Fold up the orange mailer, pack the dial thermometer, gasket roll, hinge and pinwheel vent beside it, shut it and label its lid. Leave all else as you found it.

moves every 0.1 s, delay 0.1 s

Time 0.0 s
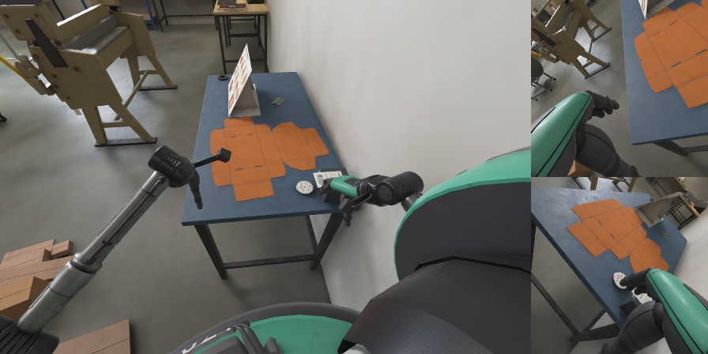C548 R550625337500600499458501591096t515488623i521606624m504606625r487607622l472604602e593585239 L449615346500600500543500410096t515512623i521394624m504394625r487393622l472396602e417583251 E475548

hold
E508500
E529500
E560500
E592500
E621499
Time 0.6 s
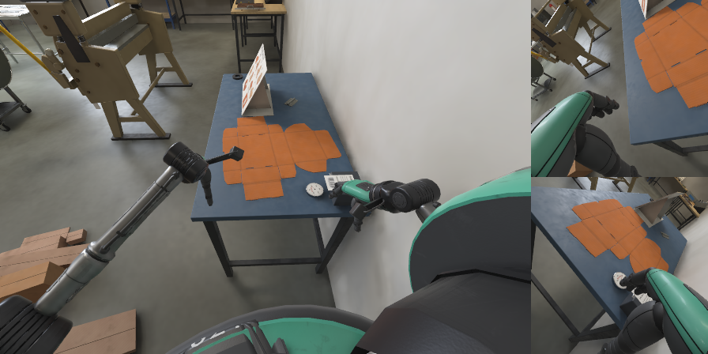C548 R560625332500600499467501595096t515488623i521606624m504606625r487607622l472604602e594585229 L461615350500600500533500406096t515512623i521394624m504394625r487393622l472396602e419583259 E481548

E641499
E652499
E652500
E641500
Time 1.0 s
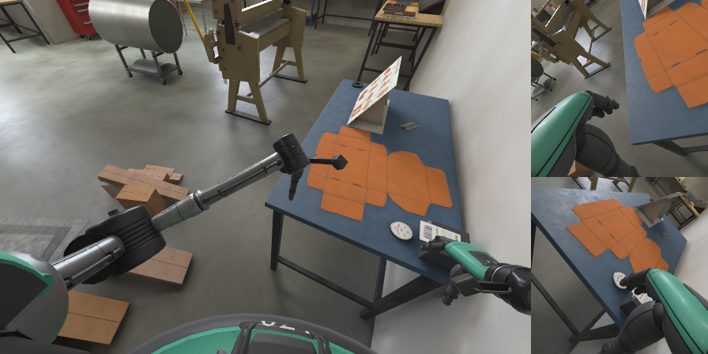C547 R604625284499600499523501597096t515488623i521606624m504606625r487607622l472604602e577585180 L530615353500600500478500403096t515512623i521394624m504394625r487393622l472396602e446583298 E513548

E620500
E590500
E554500
hold
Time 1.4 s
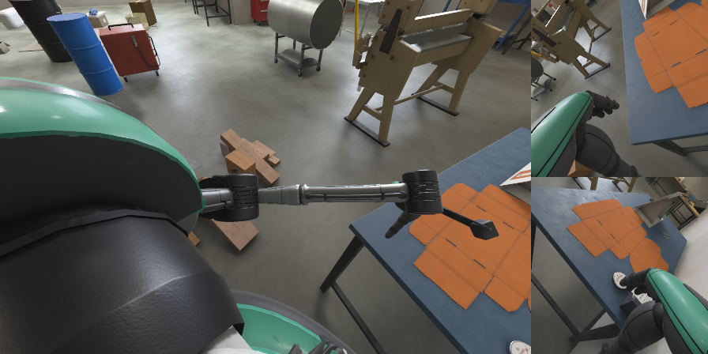C547 R616625222499600500571501571096t515488623i521606624m504606625r487607622l472604602e538585147 L589615319500600500430500429096t515512623i521394624m504394625r487393622l472396602e489583317 E545548

hold
hold
hold
hold
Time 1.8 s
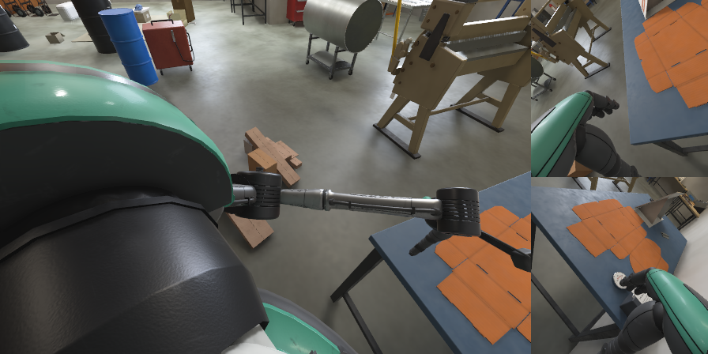C547 R614625211499600500577501564096t515488623i521606624m504606625r487607622l472604602e530585144 L596615311500600500424500435096t515512623i521394624m504394625r487393622l472396602e496583317 E550548

hold
E499500
E486500
E459501
E424503
E393504
E372505
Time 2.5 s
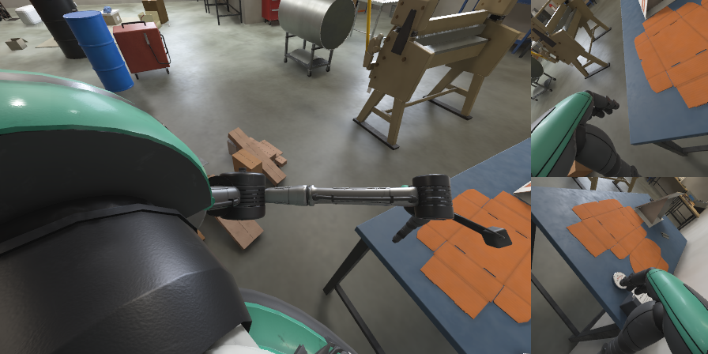C548 R616625228499600500567501574096t515488623i521606624m504606625r487607622l472604602e543585149 L584615324500600500434500425096t515512623i521394624m504394625r487393622l472396602e484583316 E542548

E364505
E371504
E393504
E426503
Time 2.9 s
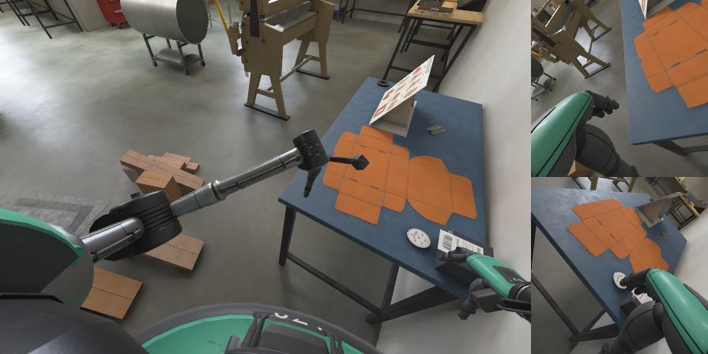C549 R601625290500600499517501598096t515488623i521606624m504606625r487607622l472604602e580585185 L523615355500600500483500401096t515512623i521394624m504394625r487393622l472396602e442582295 E510549

hold
hold
hold
hold
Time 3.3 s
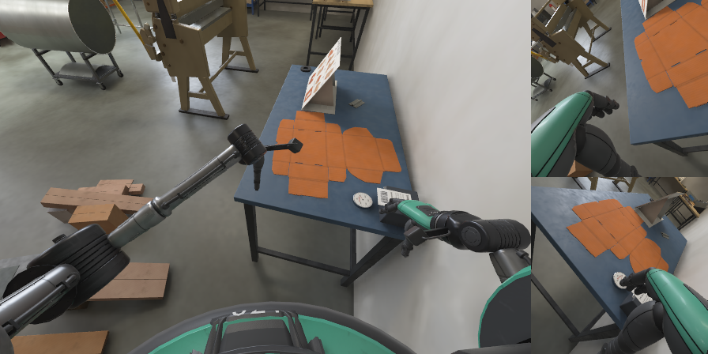C549 R583625314500600499492501600096t515488623i521606624m504606625r487607622l472604602e590584206 L492615357500600500509500400096t515512623i521394624m504394625r487393622l472396602e429582279 E495550

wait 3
B500500501
B501501505
B502502511
B503503517
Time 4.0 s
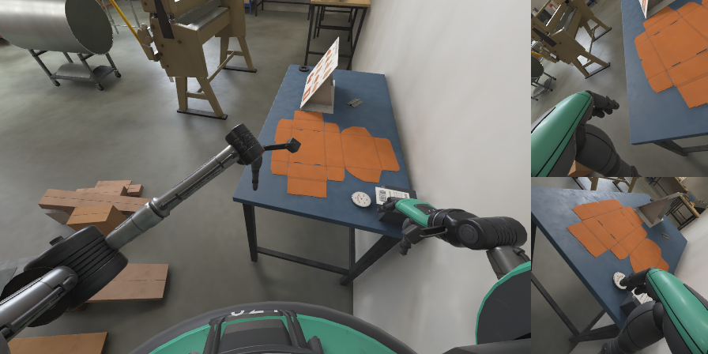C549 R583625314500600499492501600096t515488623i521606624m504606625r487607622l472604602e590584207 L491614357500600500509500400096t515512623i521394624m504394625r487393622l472396602e428582279 E495550

B503503523
B504504529
B505506535
B506507540
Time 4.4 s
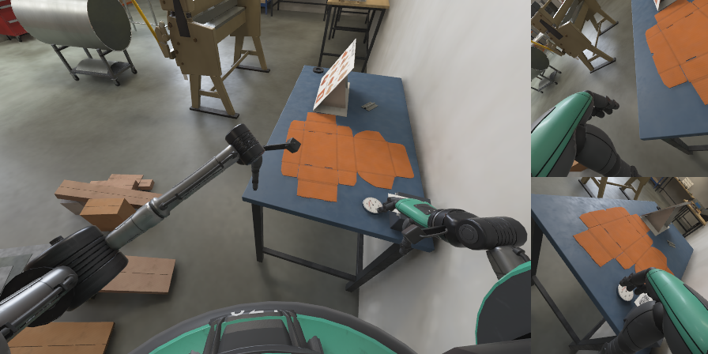C549 R583625314500600499492501600096t515488623i521606624m504606625r487607622l472604602e590584207 L491615357500600500509500400096t515512623i521394624m504394625r487393622l472396602e428582279 E495550

B506507545
B507508550
B508509555
B509509559
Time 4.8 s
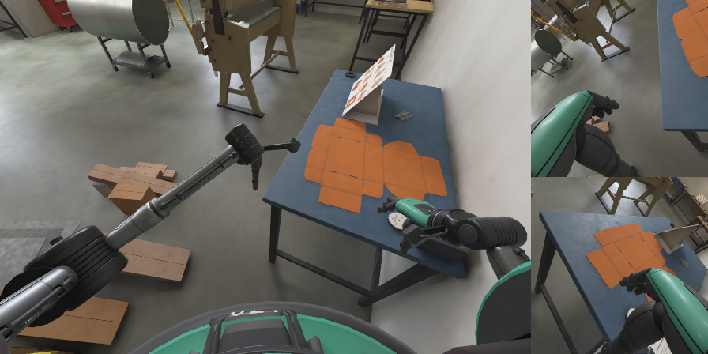C549 R583625314500600499492501600096t515488623i521606624m504606625r487607622l472604602e590584207 L491614357500600500509500400096t515512623i521394624m504394625r487393622l472396602e428582279 E495550

B509510563
B510511567
B510512571
B510512574
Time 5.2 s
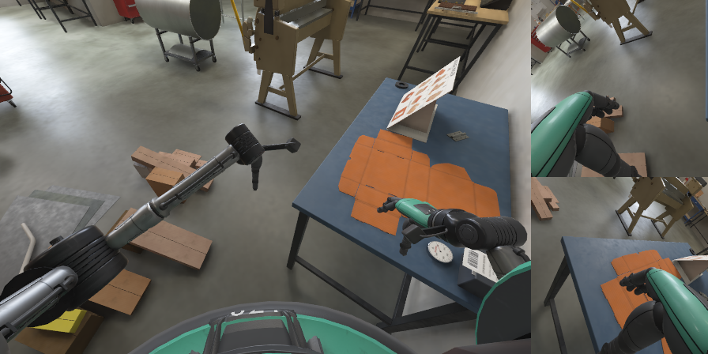C549 R583625314500600499492501600096t515488623i521606624m504606625r487607622l472604602e590584207 L491614357500600500509500400096t515512623i521394624m504394625r487393622l472396602e428582279 E495550

B511513577
B511513579
B511513581
B512514583
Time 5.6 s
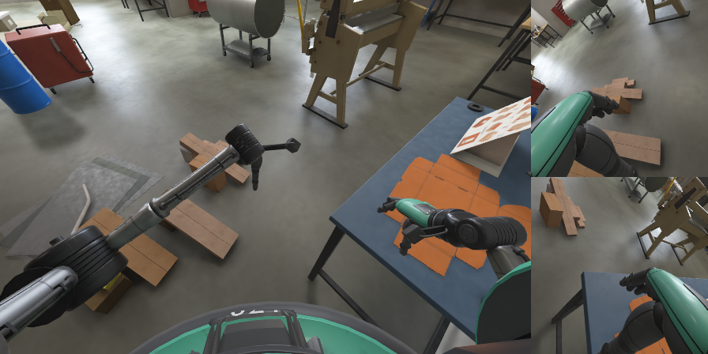C549 R583625314500600499492501600096t515488623i521606624m504606625r487607622l472604602e590584207 L491615357500600500509500400096t515512623i521394624m504394625r487393622l472396602e428582279 E495550

B512514584
B512514585
B512514586
B512514586
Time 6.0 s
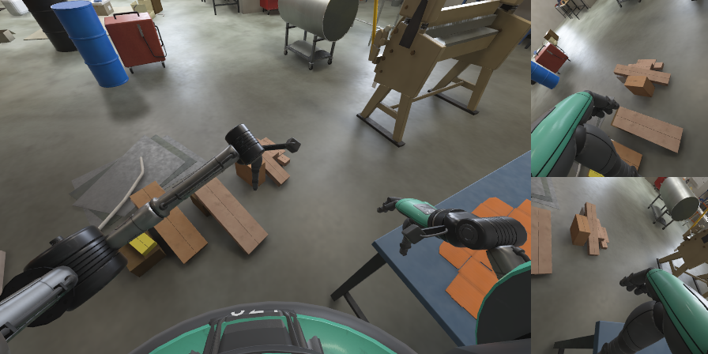C549 R583625314500600499492501600096t515488623i521606624m504606625r487607622l472604602e590584207 L491615357500600500509500400096t515512623i521394624m504394625r487393622l472396602e428582278 E495550

B512514585
B512514584
B511514583
B511514581
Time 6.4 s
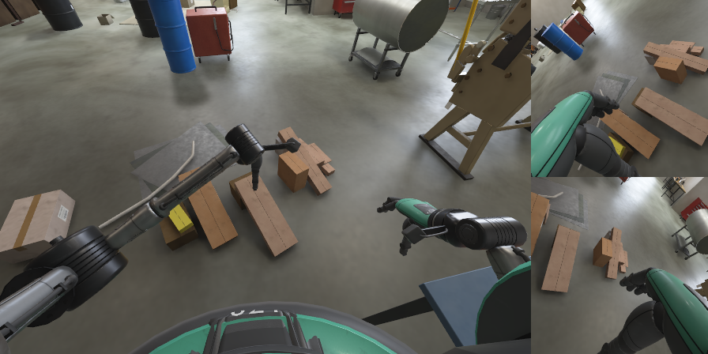C549 R583625314500600499492501600096t515488623i521606624m504606625r487607622l472604602e590584207 L491615357500600500509500400096t515512623i521394624m504394625r487393622l472396602e428582279 E495550

B511513579
B511512577
B510512575
B510512571
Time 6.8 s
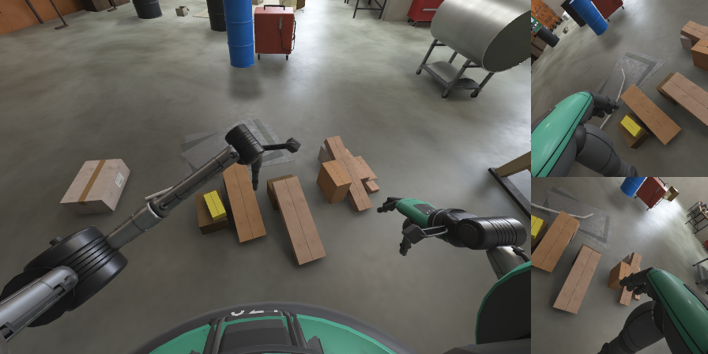C549 R583624314500600499492501600096t515488623i521606624m504606625r487607622l472604602e590584207 L491615357500600500509500400096t515512623i521394624m504394625r487393622l472396602e428582278 E495550

B510511567
B509510564
B509510560
B508509555
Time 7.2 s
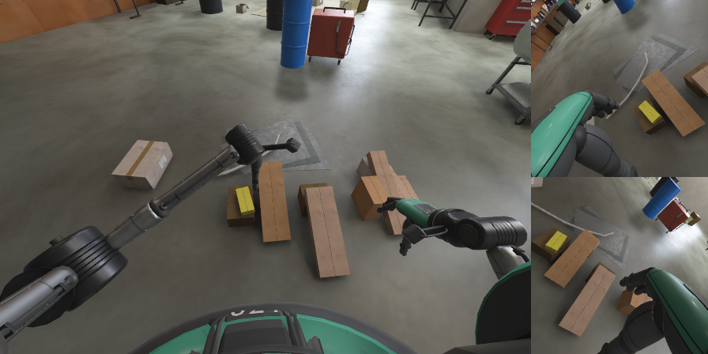C549 R583625314500600499492501600096t515488623i521606624m504606625r487607622l472604602e590584207 L491615357500600500509500400096t515512623i521394624m504394625r487393622l472396602e428582278 E495550

B507508550
B506507546
B506506541
B505506535
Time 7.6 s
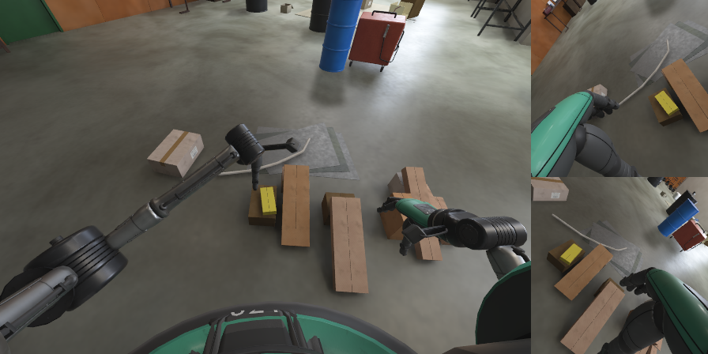C549 R583625314500600499492501600096t515488623i521606624m504606625r487607622l472604602e590584207 L491615357500600500509500400096t515512623i521394624m504394625r487393622l472396602e428582278 E495550

B505505529
B504504523
B503502518
B502502512
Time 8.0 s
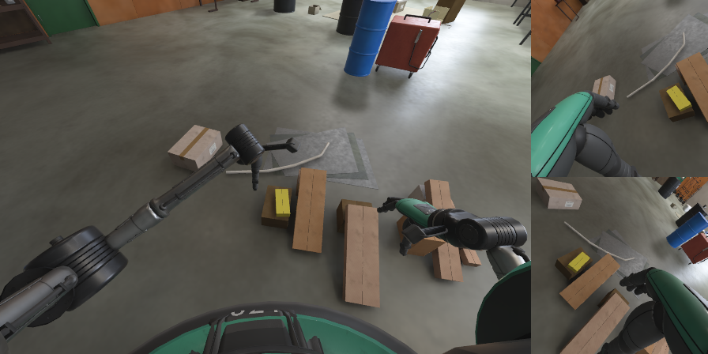C549 R583624314500600499492501600096t515488623i521606624m504606625r487607622l472604602e590584207 L491615357500600500509500400096t515512623i521394624m504394625r487393622l472396602e428582278 E495550

B501501506
hold
hold
hold
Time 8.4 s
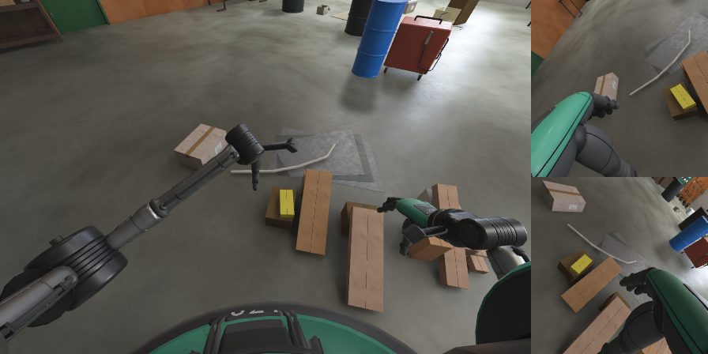C549 R583625314500600499492501600096t515488623i521606624m504606625r487607622l472604602e590584207 L491615357500600500509500400096t515512623i521394624m504394625r487393622l472396602e428582279 E495550

hold
hold
hold
B502502500
B504504500
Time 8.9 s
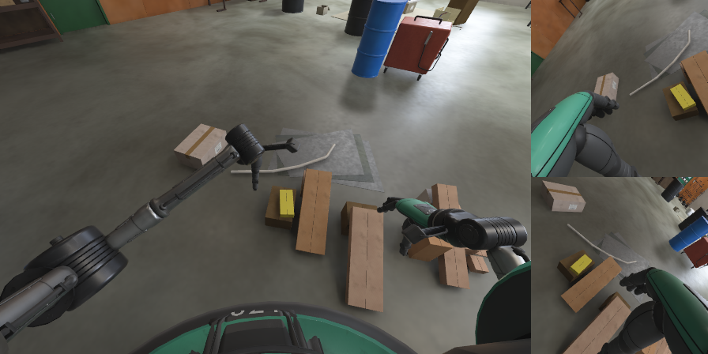C549 R583625314500600499492501600096t515488623i521606624m504606625r487607622l472604602e590584207 L491614357500600500509500400096t515512623i521394624m504394625r487393622l472396602e428582279 E495550

B506505500
B508506500
B510508501
B511510501
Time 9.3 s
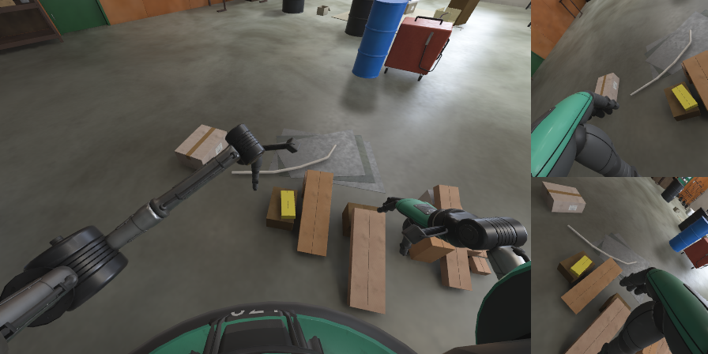C549 R583624314500600499492501600096t515488623i521606624m504606625r487607622l472604602e590584207 L491614357500600500509500400096t515512623i521394624m504394625r487393622l472396602e429582278 E495550

B513512501
B515513500
B517515500
B519516501
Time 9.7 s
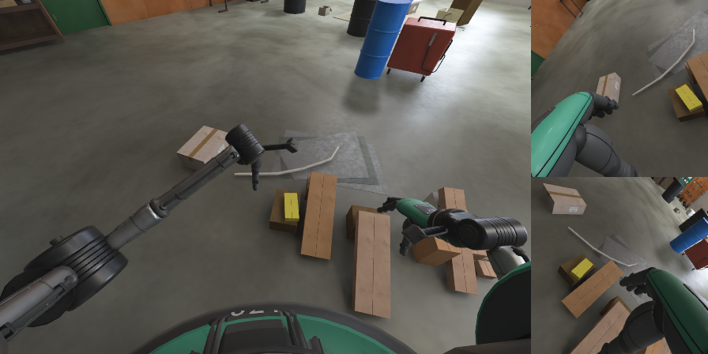C549 R583624314500600499492501600096t515488623i521606624m504606625r487607622l472604602e591584207 L491614357500600500509500400096t515512623i521394624m504394625r487393622l472396602e429582278 E495550

B520518501
B522519501
B524521501
B526523501
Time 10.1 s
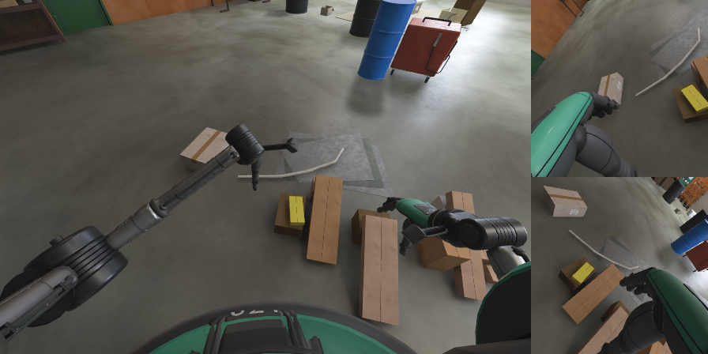C549 R583625314500600499492501600096t515488623i521606624m504606625r487607622l472604602e591584206 L491614357500600500509500400096t515512623i521394624m504394625r487393622l472396602e429582278 E495550

B527524501
B529525501
B530526501
B532528501
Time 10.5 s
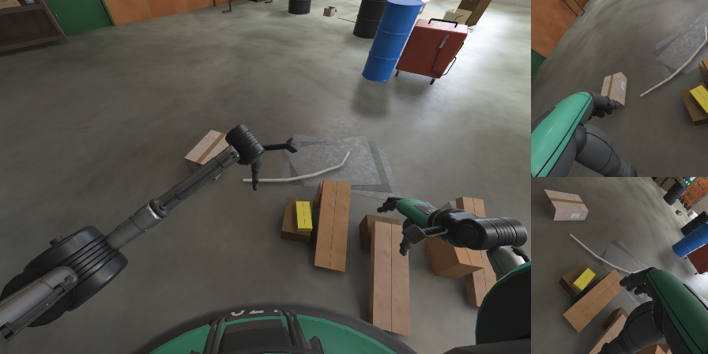C549 R583624314500600499492501600096t515488623i521606624m504606625r487607622l472604602e591584206 L491614357500600500509500400096t515512623i521394624m504394625r487393622l472396602e430582277 E495550

B533529501
B534530501
B536531501
B537533501
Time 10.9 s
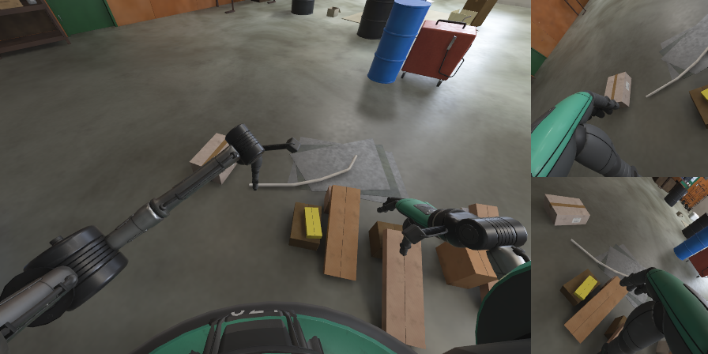C549 R583625314500600499492501600096t515488623i521606624m504606625r487607622l472604602e592584205 L491614357500600500509500400096t515512623i521394624m504394625r487393622l472396602e430582277 E495550

B538534502
B540535502
B541536502
B542537501
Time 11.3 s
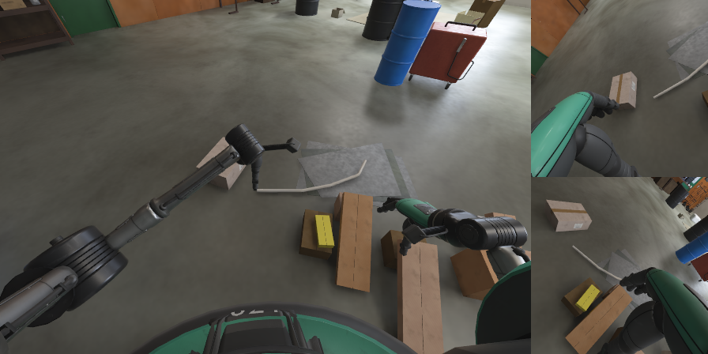C549 R583624314500600499492501600096t515488623i521606624m504606625r487607622l472604602e592584205 L491614357500600500509500400096t515512623i521394624m504394625r487393622l472396602e430582277 E495550

B543537501
B544538501
B544539502
B545540502
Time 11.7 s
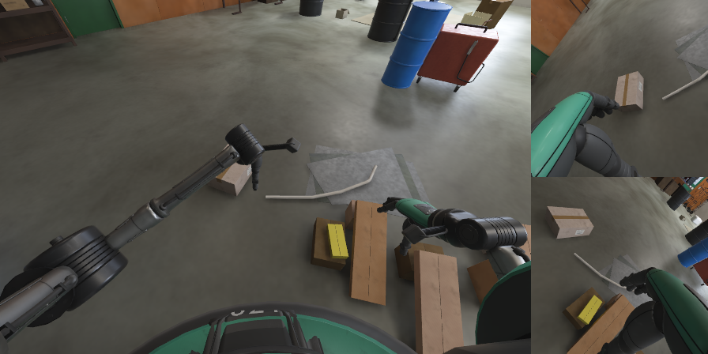C549 R583625314500600499492501600096t515488623i521606624m504606625r487607622l472604602e592584205 L491614357500600500509500400096t515512623i521394624m504394625r487393622l472396602e430582276 E495550

B546540502
B547541502
B548541502
B548542501
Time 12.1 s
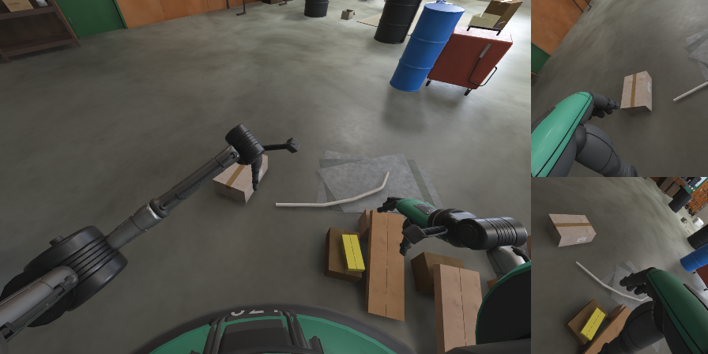C549 R583624314500600499492501600096t515488623i521606624m504606625r487607622l472604602e592584205 L491614357500600500509500400096t515512623i521394624m504394625r487393622l472396602e431582276 E495550

B548542501
B548543502
B549543502
B549543502
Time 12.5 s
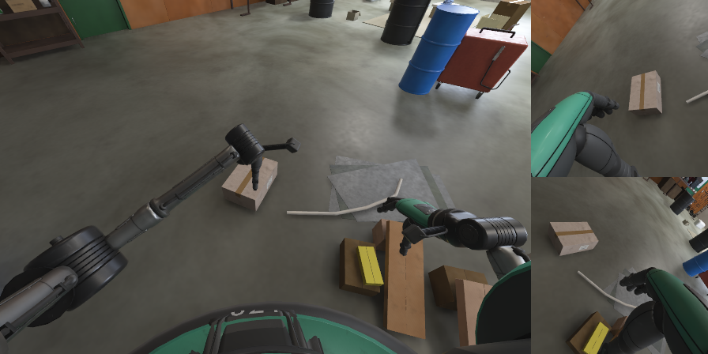C549 R583625314500600499492501600096t515488623i521606624m504606625r487607622l472604602e592584205 L491614357500600500509500400096t515512623i521394624m504394625r487393622l472396602e431582276 E495550

B550543502
B550544502
B550544502
B549543502
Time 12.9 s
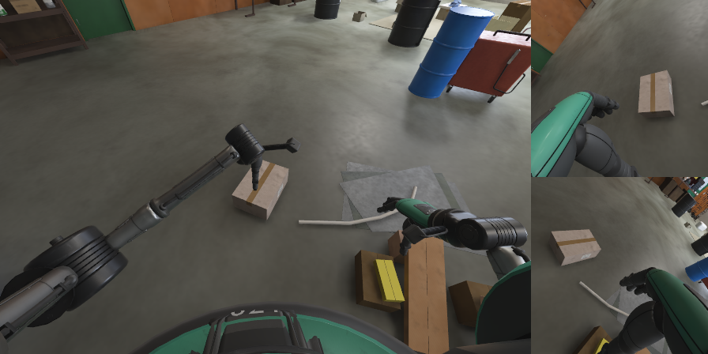C549 R583625314500600499492501600096t515488623i521606624m504606625r487607622l472604602e592584204 L491615357500600500509500400096t515512623i521394624m504394625r487393622l472396602e431582276 E495550

B549543502
B549543501
B549543501
B548542502
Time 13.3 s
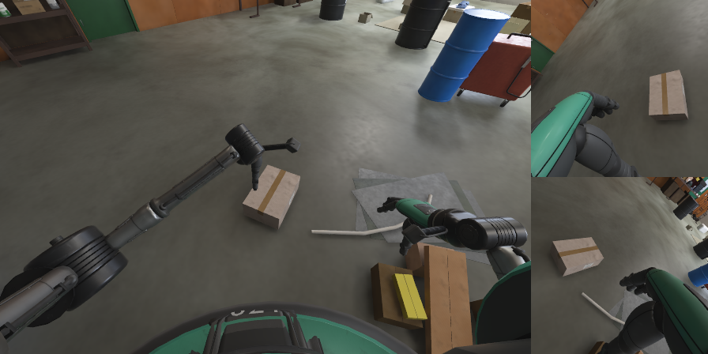C549 R583624314500600499492501600096t515488623i521606624m504606625r487607622l472604602e592584205 L491614357500600500509500400096t515512623i521394624m504394625r487393622l472396602e431582276 E495550

B548542502
B548542502
B547541502
B546540502
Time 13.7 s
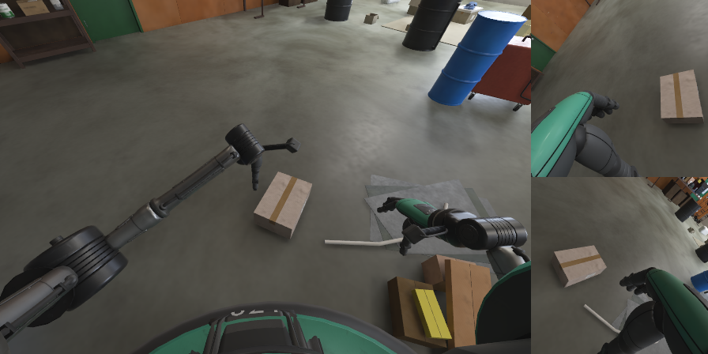C549 R583625314500600499492501600096t515488623i521606624m504606625r487607622l472604602e592584205 L491615357500600500509500400096t515512623i521394624m504394625r487393622l472396602e431582276 E495550

B545540501
B545540501
B544539502
B543537502
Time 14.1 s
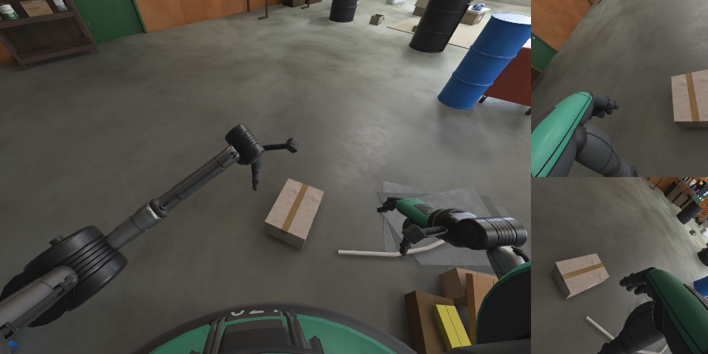C549 R583625314500600499492501600096t515488623i521606624m504606625r487607622l472604602e592584205 L491614357500600500509500400096t515512623i521394624m504394625r487393622l472396602e431582276 E495550

B542537502
B541536501
B540535501
B539534501
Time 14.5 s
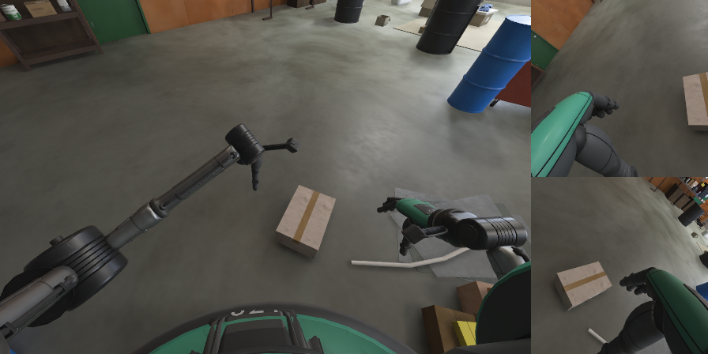C549 R583625314500600499492501600096t515488623i521606624m504606625r487607622l472604602e592584205 L491615357500600500509500400096t515512623i521394624m504394625r487393622l472396602e430582276 E495550

B538533502
B536532502
B535530501
B534529501
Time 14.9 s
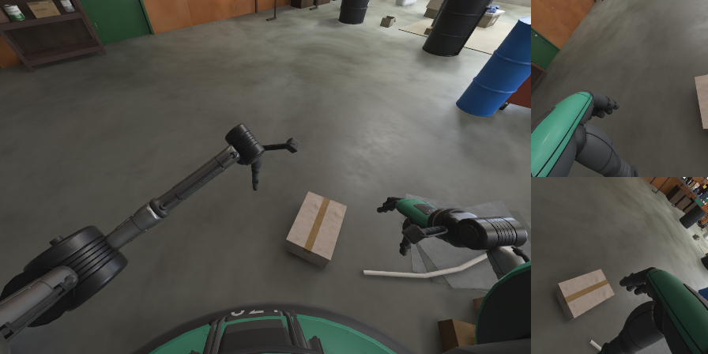C549 R583625314500600499492501600096t515488623i521606624m504606625r487607622l472604602e592584205 L491615357500600500509500400096t515512623i521394624m504394625r487393622l472396602e430582277 E495550

B532528501
B530527501
B529526501
B528524501
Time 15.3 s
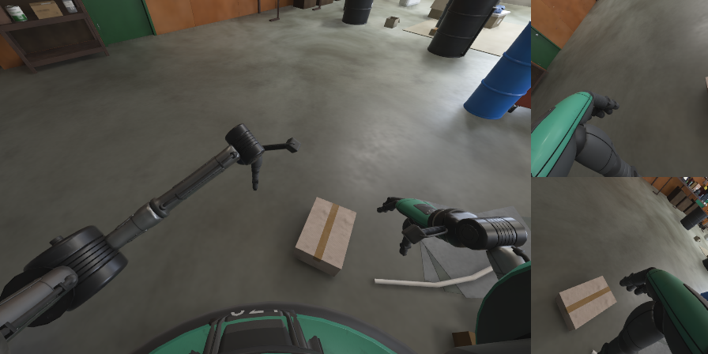C549 R583625314500600499492501600096t515488623i521606624m504606625r487607622l472604602e592584205 L491615357500600500509500400096t515512623i521394624m504394625r487393622l472396602e430582277 E495550

B526523501
B524521501
B523520501
B521518501
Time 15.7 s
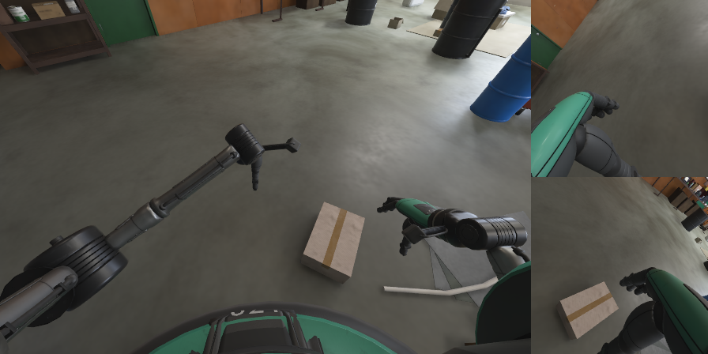C549 R583624314500600499492501600096t515488623i521606624m504606625r487607622l472604602e591584206 L491615357500600500509500400096t515512623i521394624m504394625r487393622l472396602e430582277 E495550

B519517501
B517515501
B516514500
B514512500
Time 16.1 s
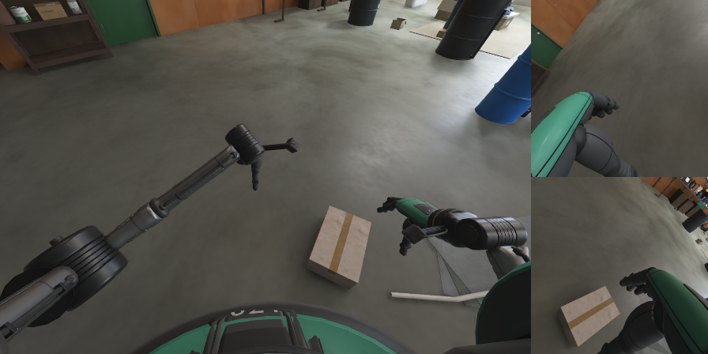C549 R583624314500600499492501600096t515488623i521606624m504606625r487607622l472604602e591584206 L491615357500600500509500400096t515512623i521394624m504394625r487393622l472396602e429582278 E495550

B512511500
B510509501
B508507501
B506505500
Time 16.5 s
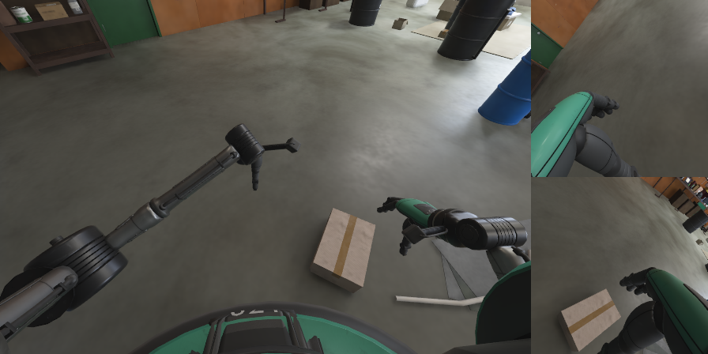C549 R583624314500600499492501600096t515488623i521606624m504606625r487607622l472604602e591584206 L491615357500600500509500400096t515512623i521394624m504394625r487393622l472396602e429582278 E495550

B505504500
hold
hold
B501500499
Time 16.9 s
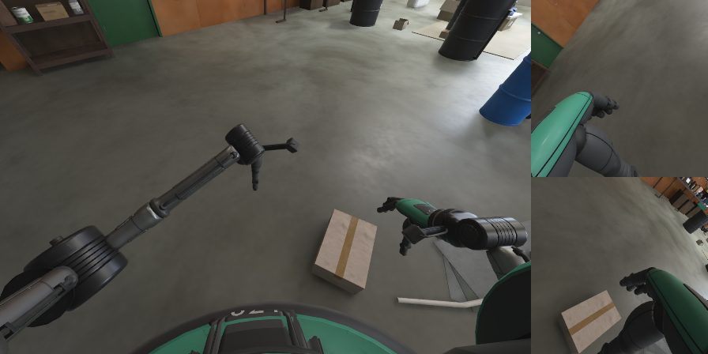C549 R583625314500600499492501600096t515488623i521606624m504606625r487607622l472604602e590584207 L491615357500600500509500400096t515512623i521394624m504394625r487393622l472396602e428582278 E495550

B503501498
B504501498
B506502497
B508502496
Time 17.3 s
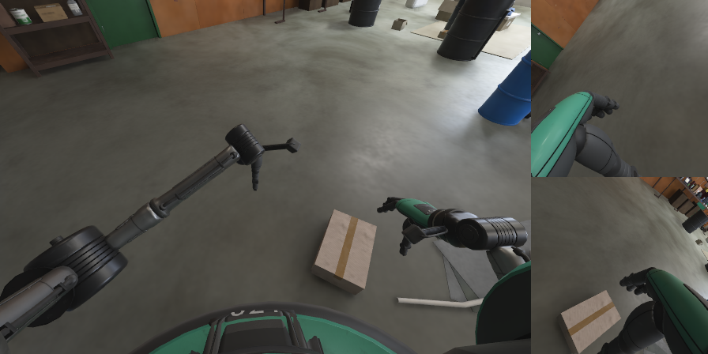C549 R583624314500600499492501600096t515488623i521606624m504606625r487607622l472604602e590584207 L491614357500600500509500400096t515512623i521394624m504394625r487393622l472396602e428582279 E495550

B509502495
B510502494
B512503493
B513504493
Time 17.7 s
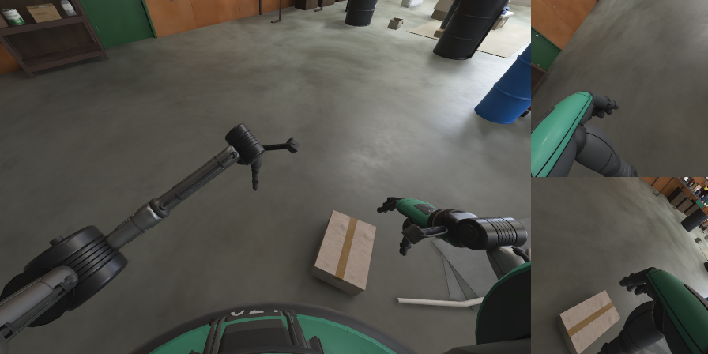C549 R583625314500600499492501600096t515488623i521606624m504606625r487607622l472604602e590584207 L491614357500600500509500400096t515512623i521394624m504394625r487393622l472396602e428582278 E495550

B514504492
B516504491
B518504490
B519505489
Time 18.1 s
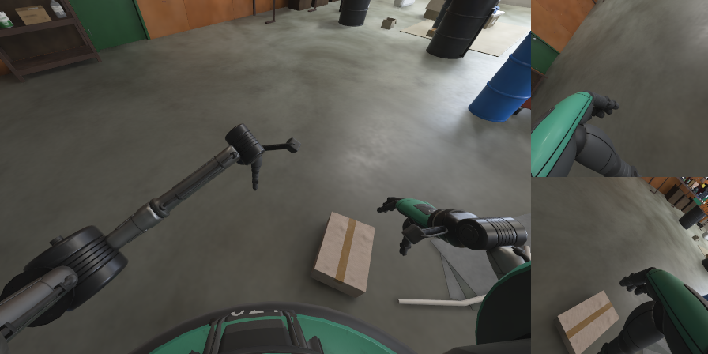C549 R583624314500600499492501600096t515488623i521606624m504606625r487607622l472604602e590584207 L491614357500600500509500400096t515512623i521394624m504394625r487393622l472396602e429582278 E495550

B521505489
B522506488
B523506487
B525506486
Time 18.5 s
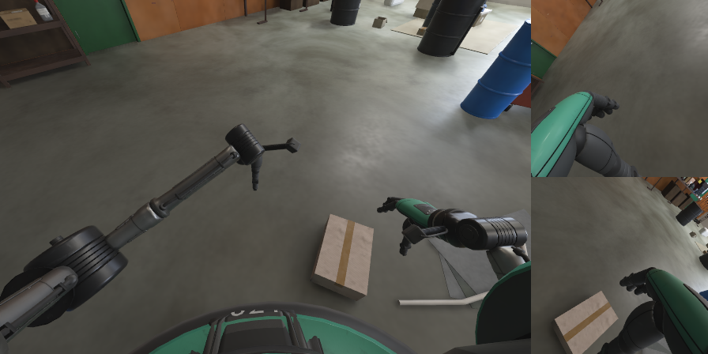C549 R583625314500600499492501600096t515488623i521606624m504606625r487607622l472604602e590584206 L491614357500600500509500400096t515512623i521394624m504394625r487393622l472396602e428582277 E495550

B526506486
B527507485
B529507484
B530507483
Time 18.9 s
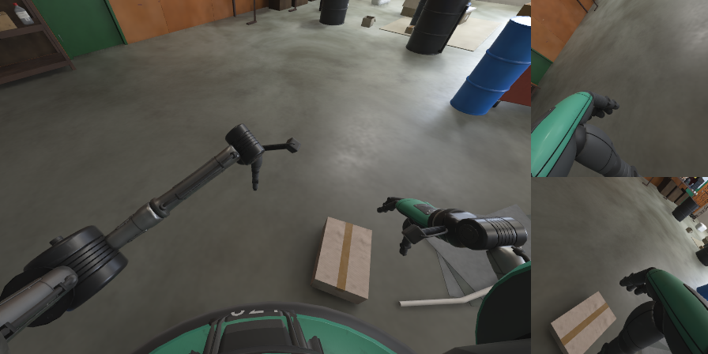C549 R583625314500600499492501600096t515488623i521606624m504606625r487607622l472604602e590584206 L491614357500600500509500400096t515512623i521394624m504394625r487393622l472396602e428582277 E495550

B531508483
B532508482
B534508481
B535508480
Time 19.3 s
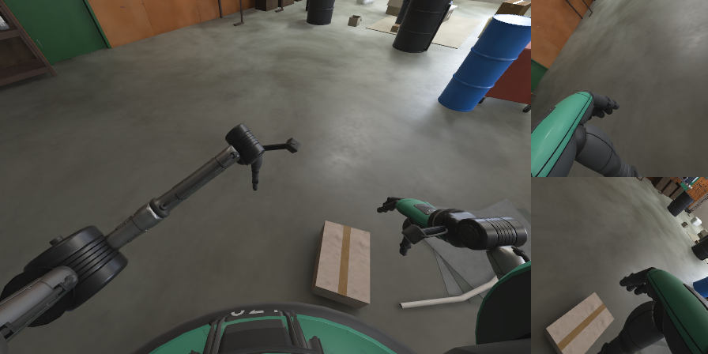C549 R583624314500600499492501600096t515488623i521606624m504606625r487607622l472604602e591584206 L491614357500600500509500400096t515512623i521394624m504394625r487393622l472396602e429582276 E495550

B536509480
B536509480
B537509479
B539509478
